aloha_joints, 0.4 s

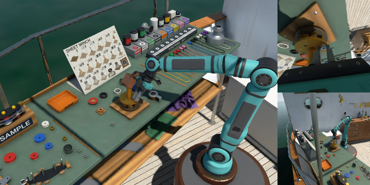R joints -33 -14 119 30 58 -65, 442 357 92, 4 53 -85, -100 7 0, 18. Base. Camera -597 1037 1168, 64 -43 -64, -56 -83 0
[-0.571, -0.246, 2.073, 0.517, 1.016, -1.137, 0.16, 0.000, 0.000, 0.000]

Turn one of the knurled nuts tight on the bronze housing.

[-0.715, -0.312, 2.124, 0.126, 0.783, -0.227, 0.00, 0.000, 0.000, 0.000]
